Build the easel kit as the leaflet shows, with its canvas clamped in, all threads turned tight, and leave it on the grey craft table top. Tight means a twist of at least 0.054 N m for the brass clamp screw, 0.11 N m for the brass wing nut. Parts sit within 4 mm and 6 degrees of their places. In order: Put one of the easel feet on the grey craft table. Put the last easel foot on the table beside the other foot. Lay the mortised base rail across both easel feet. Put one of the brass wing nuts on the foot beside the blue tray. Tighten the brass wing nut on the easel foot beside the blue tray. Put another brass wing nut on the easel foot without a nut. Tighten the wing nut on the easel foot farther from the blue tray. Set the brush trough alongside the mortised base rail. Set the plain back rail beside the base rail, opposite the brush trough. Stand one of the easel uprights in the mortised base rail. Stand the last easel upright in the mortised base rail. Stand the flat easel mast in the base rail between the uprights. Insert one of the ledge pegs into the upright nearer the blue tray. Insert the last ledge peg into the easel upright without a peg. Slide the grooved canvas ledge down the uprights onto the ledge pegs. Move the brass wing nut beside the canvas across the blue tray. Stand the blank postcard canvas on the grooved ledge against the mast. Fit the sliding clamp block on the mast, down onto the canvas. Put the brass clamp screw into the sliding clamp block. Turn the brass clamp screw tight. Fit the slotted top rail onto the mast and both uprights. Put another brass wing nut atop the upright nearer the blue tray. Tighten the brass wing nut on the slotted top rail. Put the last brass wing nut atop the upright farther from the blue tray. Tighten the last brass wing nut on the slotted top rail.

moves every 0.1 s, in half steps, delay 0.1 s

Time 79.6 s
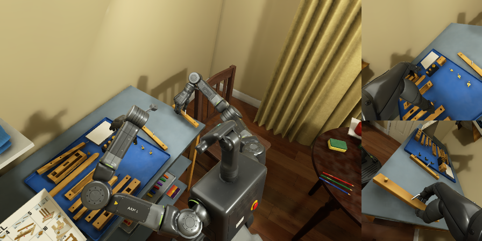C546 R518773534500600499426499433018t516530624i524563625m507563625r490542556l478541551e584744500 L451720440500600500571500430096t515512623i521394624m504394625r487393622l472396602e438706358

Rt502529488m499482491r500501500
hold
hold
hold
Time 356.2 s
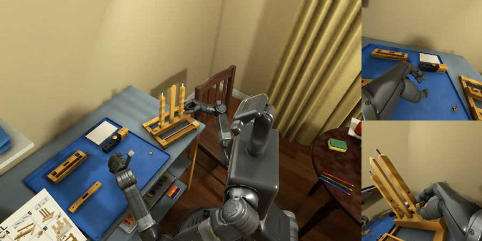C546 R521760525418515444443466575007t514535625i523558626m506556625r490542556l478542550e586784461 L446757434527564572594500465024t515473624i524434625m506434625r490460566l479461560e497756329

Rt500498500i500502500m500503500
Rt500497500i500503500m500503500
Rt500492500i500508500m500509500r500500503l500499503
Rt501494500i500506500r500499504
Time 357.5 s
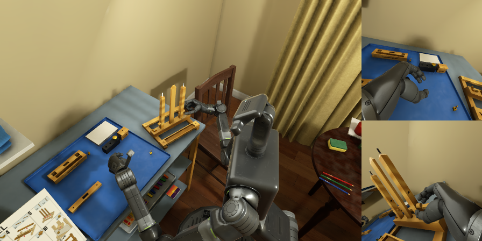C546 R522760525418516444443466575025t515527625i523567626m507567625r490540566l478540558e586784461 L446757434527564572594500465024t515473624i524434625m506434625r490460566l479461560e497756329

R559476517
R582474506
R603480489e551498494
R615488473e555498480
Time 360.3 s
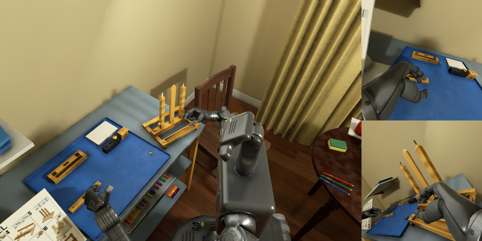C546 R526755498429516431431466563025t515527625i523567626m507567625r490540566l479540559e582783445 L429757391515563576598499481024t515473624i524434625m506434625r490460566l479461560e497756298

hold
hold
hold
hold
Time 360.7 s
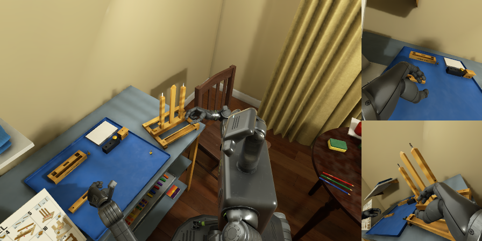C546 R528756500429516432431466564025t515527625i523567626m507567625r490540566l479540559e583783446 L430756395515564575598500481024t515473624i524434625m506434625r490460566l479461560e497756300

hold
hold
hold
hold
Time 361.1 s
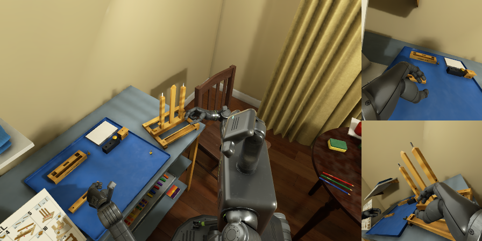C546 R527756500429516432431466564025t515527625i523567626m507567625r490540566l479540559e583783446 L430756394515564575598500481024t515473624i524434625m506434625r490460566l479461560e497756299

R504492488504494494500t500499500i500501500m500501500
R507484477510488484500t500493500i500507500m500506500
R496468457517482469500t500488500i500512500m500512500
R477456438522478457500t500484500i500516500m500516500e570472540
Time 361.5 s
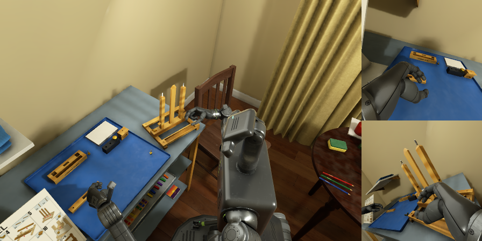C546 R528755498432521429427468560029t515525625i523569626m507569625r490540566l479540559e585782447 L430757394515564575598500481024t515473624i524434625m506434625r490460566l479461560e497756299

R447450423523484450500t500486500i500513500m500513500e566466554
R420452417523490450500m500508500
R400456421523498454500
R391460427520504460500
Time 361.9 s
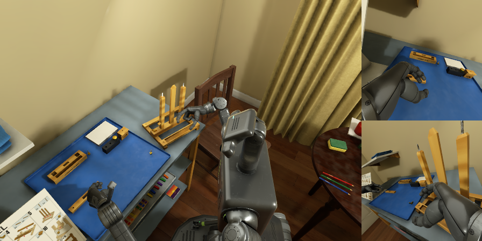C546 R518746482455554429412488547063t515508625i524586626m507586625r490540566l479540559e596776457 L430756394515564575598500481024t515473624i524434625m506434625r490460566l479461560e497756299

R386466430520508464500e445452619
R387472432516508467500e416442623
R386474437513508470500e391434616
R390478442513510475500e382420607
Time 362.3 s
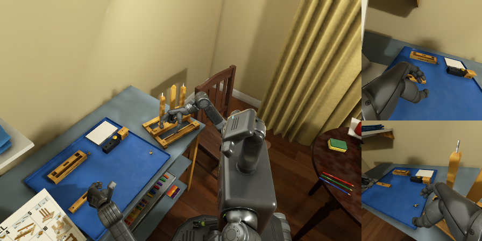C546 R496741469469572438413505549064t515507625i524586626m507586625r490540566l479540559e587767480 L430756394515564575598500481024t515473624i524434625m506434625r490460566l479461560e497756299

R396482448512512479500e384414589
R403486454511512482500e384414568
R408488457510512484500e379430534
R406492458510512486500e368456502
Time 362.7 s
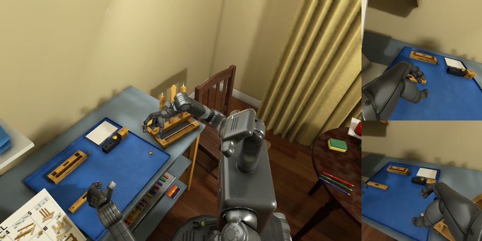C546 R476739459477581446418513556064t515507625i524586626m507586625r490540566l479540559e563750499 L430757394515564575598500481024t515473624i524434625m506434625r490460566l479461560e497756299

R399492456510510486500e360468479
R391494452508512487500e360476458
R384496450509512491500
R382500451509514495500
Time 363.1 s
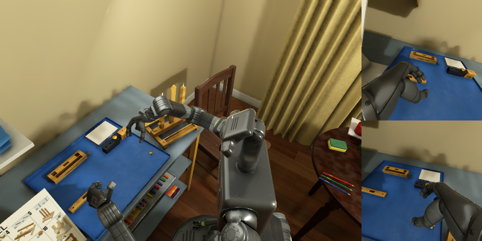C546 R455739451482586453424518563064t515507625i524586626m507586625r490540566l479540559e536742496 L430757394515564575598500481024t515473624i524434625m506434625r490460566l479461560e497756299

R381504451508512497500
R379510454508512499500
R378514456508512499500
R380518462509512501500
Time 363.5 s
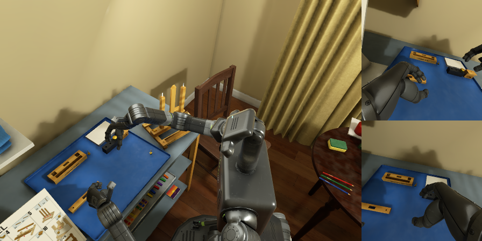C546 R431741442481590460430516570064t515507625i524586626m507586625r490540566l479540559e514739482 L430757394515564575598500481024t515473624i524434625m506434625r490460566l479461560e497756299

R379524466508510504500
R380532475509506508500
R382538482508502510500
R389548497504496513500
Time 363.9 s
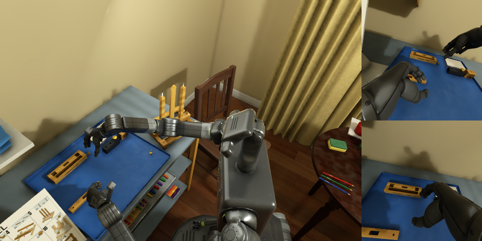C546 R406747436477591467434510574064t515507625i524586626m507586625r490540566l479540559e501734466 L430757394515564575598500481024t515473624i524434625m506434625r490460566l479461560e497756299

R399560513501490516500
R422568538497480518500
R448570559494472519500
R477558563491472518500
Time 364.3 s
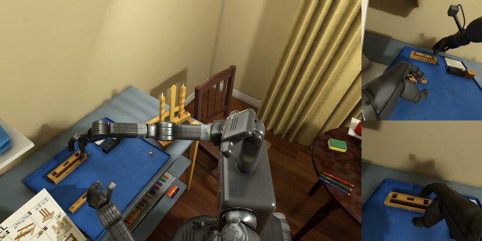C546 R387759439472589464426503567064t515507625i524586626m507586625r490540566l479540559e496731457 L430757394515564575598500481024t515473624i524434625m506434625r490460566l479461560e497756299

R494540551492478513500
R502520531494488508500
hold
hold
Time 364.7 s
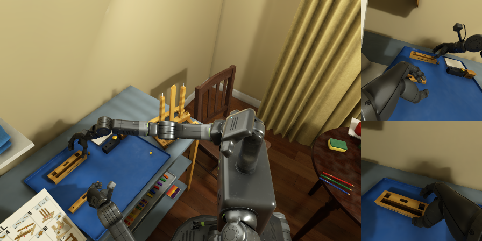C546 R385766447471585457417500556064t515507625i524586626m507586625r490540566l479540559e498734461 L430757394515564575598500481024t515473624i524434625m506434625r490460566l479461560e497756299

R502498499
hold
R503508501
R503532503
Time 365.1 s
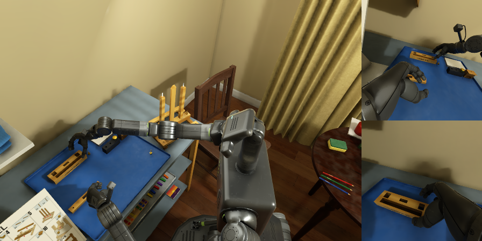C546 R385766448470585456417500556064t515507625i524586626m507586625r490540566l479540559e499735461 L430757394515564575598500481024t515473624i524434625m506434625r490460566l479461560e497756299

R504550505501498502500
R503550503
R503538501
R502520499
